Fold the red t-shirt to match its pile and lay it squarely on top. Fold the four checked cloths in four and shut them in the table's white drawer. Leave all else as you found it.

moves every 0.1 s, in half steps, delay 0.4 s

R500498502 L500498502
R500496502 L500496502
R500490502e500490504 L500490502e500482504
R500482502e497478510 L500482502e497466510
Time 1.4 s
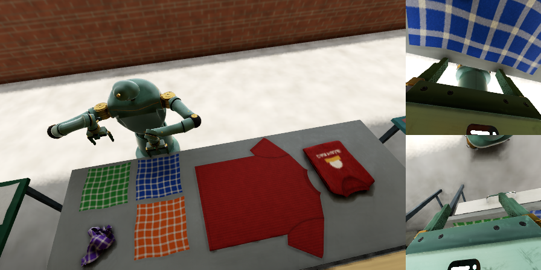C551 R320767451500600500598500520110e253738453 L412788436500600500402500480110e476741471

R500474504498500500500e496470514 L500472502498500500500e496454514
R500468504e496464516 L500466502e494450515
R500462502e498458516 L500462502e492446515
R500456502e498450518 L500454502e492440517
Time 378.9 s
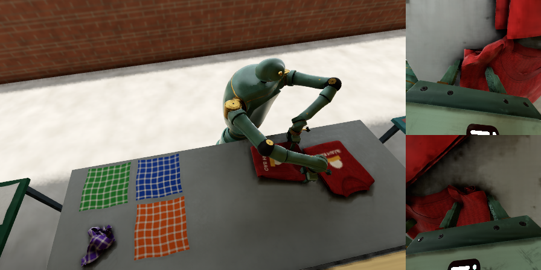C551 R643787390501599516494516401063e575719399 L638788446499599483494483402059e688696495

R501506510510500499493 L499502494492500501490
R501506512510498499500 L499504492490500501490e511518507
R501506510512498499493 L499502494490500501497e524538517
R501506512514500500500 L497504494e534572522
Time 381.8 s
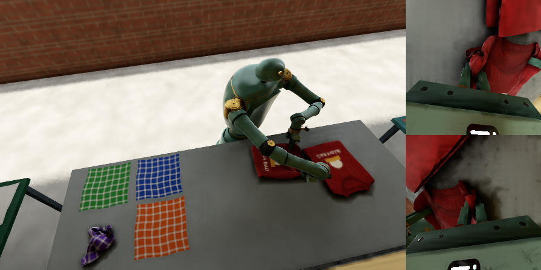C551 R644786395503591542494542410011e578723401 L638787442497593463495463407013e693749511

L500502500
R500502500498500500492 L500502500500500500494
R500502502498500500492 L500502500500500500494
R500504500498498500495
R500504498500498500495
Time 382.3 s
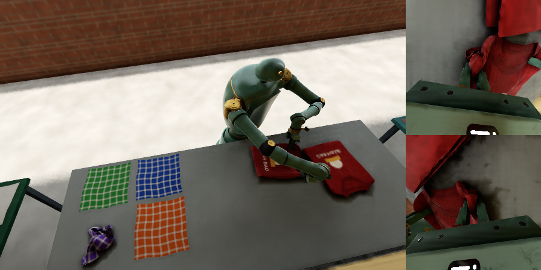C551 R644786395503591542494542410015e578723401 L638787442497593464495463407013e692749511

R500504498500500500495
hold
hold
hold
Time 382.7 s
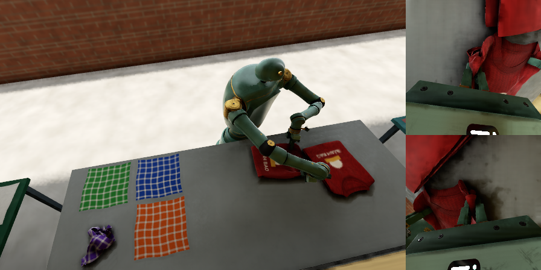C551 R644786395502591542494542409010e578723401 L638787442497593463495463407008e692749511

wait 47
R500496498e500494502 L500494502e498492500
R500480498e501478510 L500480502e496474504
R500460500496500498500e504462519 L500462502e493456505
R500444502e507452525 L500446502e491444509
R498440502e512450532 L498442502e491442509
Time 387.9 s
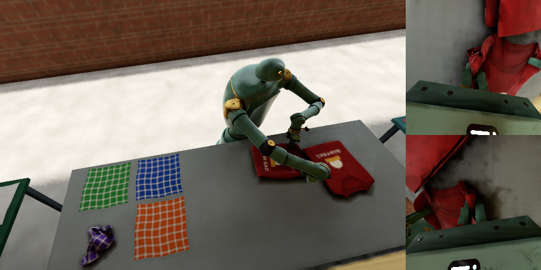C551 R644785395503591542494542410010e578723401 L638786442497593463495463407008e692748511

R498448500e522454537 L500448502e491446509
R500460498500498502500e529464544 L500460502e489452511
R500474500e538478553 L500474502e488464513
R498494502 L500490502e493484507
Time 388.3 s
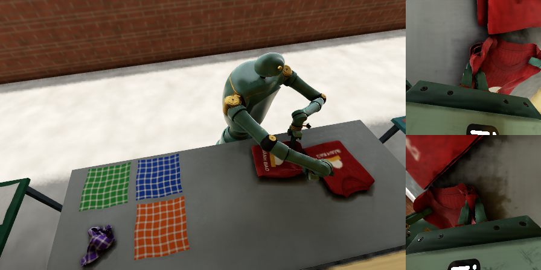C551 R644774395504591541494541409010e579713406 L638776442497593463494463407007e691738513

R498500500500500500500 Le498498504
hold
hold
R500496502
